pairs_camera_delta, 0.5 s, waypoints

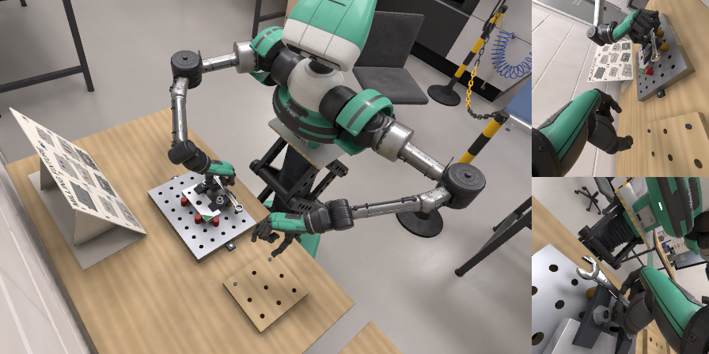R -138 38 1146, 9 80 59, 81 -40 42, 4, tips 18 33 106, 18 59 108, 6 43 68, -10 40 61, -21 40 55. L -3 182 937, -53 78 32, 82 57 -4, 32, tips 15 -14 124, 15 -79 125, 6 -44 74, -10 -40 66, -21 -39 60. Base. Camera 970, 14 -65 -75

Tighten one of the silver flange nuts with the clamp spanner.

R: position x=+2 y=-7 z=-9 rotation rx=-0.2 ry=-0.4 rz=+0.3 grip=-4 thumb thumb_x=+0 thumb_y=+4 thumb_z=-2 index index_x=+1 index_y=-7 index_z=-3 middle middle_x=+0 middle_y=+1 middle_z=-5 ring ring_x=+0 ring_y=+1 ring_z=-4 little little_x=-1 little_y=+1 little_z=-3 | L: position x=+0 y=+0 z=+0 rotation rx=+0.0 ry=+0.1 rz=+0.0 grip=-1 thumb thumb_x=+0 thumb_y=-1 thumb_z=+0 index index_x=+0 index_y=+0 index_z=+0 middle middle_x=+0 middle_y=+0 middle_z=+0 ring ring_x=+0 ring_y=+0 ring_z=+0 little little_x=+0 little_y=+0 little_z=+0 | base forward=+0 left=+0 turn_left=+0.0
